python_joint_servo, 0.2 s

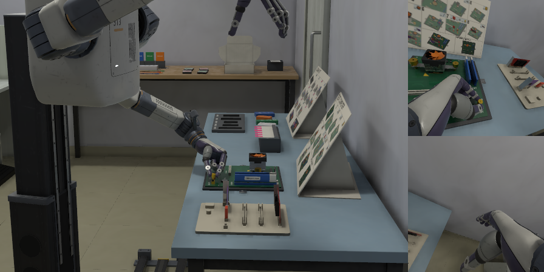R joints 112 18 -78 112 -100 102 -89, 451 16 1336, 0 0 -100, 100 0 0, 96, tips 15 -12 123, 21 106 124, 4 106 125, -13 107 122, -28 104 102. L joints -45 35 33 75 121 -61 -39, 213 501 844, 15 -75 -65, -95 -29 11, 1, tips 16 -34 125, 16 -56 127, 7 -44 66, -10 -42 58, -22 -41 53. Torso joints 844. Base. Camera 749 -1410 1431, -28 93 -23, 96 29 0
right.servo_j([1.960, 0.317, -1.362, 1.952, -1.753, 1.776, -1.551])
right.gripper.move(0.096)
right.move_thumb(0.015, -0.012, 0.123)
right.move_index(0.021, 0.106, 0.124)
right.move_middle(0.004, 0.106, 0.125)
right.move_ring(-0.013, 0.107, 0.122)
right.move_little(-0.028, 0.104, 0.102)
left.servo_j([-0.781, 0.614, 0.582, 1.308, 2.107, -1.059, -0.685])
left.gripper.move(0.001)
left.move_thumb(0.016, -0.034, 0.125)
left.move_index(0.016, -0.056, 0.127)
left.move_middle(0.007, -0.044, 0.066)
left.move_ring(-0.010, -0.042, 0.058)
left.move_little(-0.022, -0.041, 0.053)
torso.move(0.844)
base.move(0.000, 0.000, 0.000)

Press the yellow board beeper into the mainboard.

right.servo_j([1.960, 0.316, -1.363, 1.950, -1.754, 1.775, -1.552])
left.servo_j([-0.736, 0.672, 0.546, 1.248, 2.099, -1.158, -0.743])
left.gripper.move(0.000)
left.move_thumb(0.014, -0.043, 0.123)
left.move_index(0.017, -0.046, 0.123)
left.move_middle(0.007, -0.044, 0.065)
left.move_ring(-0.010, -0.043, 0.058)
